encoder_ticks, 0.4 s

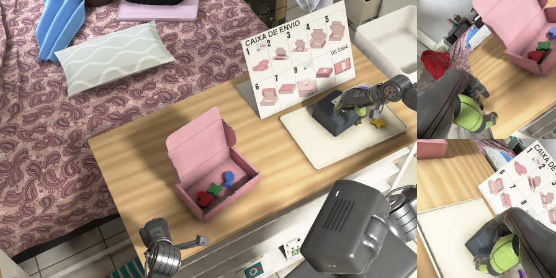R joints 34 107 -42 105 114 -44 -20, 395 -481 124, 1 0 -100, 95 31 1, 32, tips 15 15 124, 15 79 125, 6 44 74, -10 40 66, -22 39 59. L joints 44 66 -32 133 60 -76 37, 431 229 135, 13 -5 -99, -94 31 -14, 18, tips 15 -24 124, 15 -70 126, 7 -43 74, -10 -40 66, -21 -40 59. Torso joints 333. Base. Camera -99 410 1347, 48 -33 -81, -62 -78 -5
2435,3262,1573,3242,3347,1545,1818,32,15,15,124,15,79,125,6,44,74,-10,40,66,-22,39,59,2550,2795,1687,3563,2727,1179,2473,18,15,-24,124,15,-70,126,7,-43,74,-10,-40,66,-21,-40,59,333,0,0,2048

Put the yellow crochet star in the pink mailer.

2515,3264,1459,3055,3490,1471,1575,32,14,14,124,15,79,125,7,43,74,-10,40,66,-21,39,59,2551,2795,1687,3563,2727,1178,2473,18,15,-24,124,15,-70,126,7,-44,74,-10,-41,66,-21,-40,58,333,0,0,2048
